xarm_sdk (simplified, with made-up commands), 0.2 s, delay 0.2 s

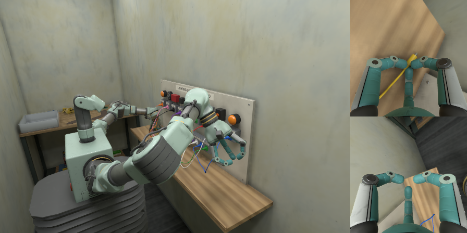R 440 -478 284, 29 -51 -81, -40 70 -59, 22, tips 0 -19 133, 17 10 132, -17 9 132. L 599 601 6, 24 53 -81, 34 74 58, 8, tips 0 13 131, 11 -6 132, -10 -5 132. Base. Camera -5 -894 640, 45 84 -31, 88 -48 -4
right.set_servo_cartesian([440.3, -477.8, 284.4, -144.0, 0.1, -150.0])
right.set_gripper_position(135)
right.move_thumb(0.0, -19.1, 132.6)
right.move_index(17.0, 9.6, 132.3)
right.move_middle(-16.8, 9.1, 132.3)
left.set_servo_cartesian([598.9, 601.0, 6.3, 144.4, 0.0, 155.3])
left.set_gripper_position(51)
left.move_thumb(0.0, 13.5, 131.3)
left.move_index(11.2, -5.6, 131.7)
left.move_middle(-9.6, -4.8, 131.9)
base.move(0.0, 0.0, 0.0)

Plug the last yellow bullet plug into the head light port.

right.set_servo_cartesian([440.8, -477.3, 284.4, -143.9, 0.0, -150.0])
right.set_gripper_position(134)
right.move_thumb(0.0, -18.9, 132.2)
right.move_index(16.8, 9.4, 132.2)
right.move_middle(-16.7, 9.0, 132.4)
left.set_servo_cartesian([598.7, 602.6, 9.7, 144.3, 0.0, 155.2])
left.set_gripper_position(0)
left.move_thumb(0.0, 11.9, 131.0)
left.move_index(6.6, -3.9, 129.1)
left.move_middle(-5.7, -3.8, 129.9)
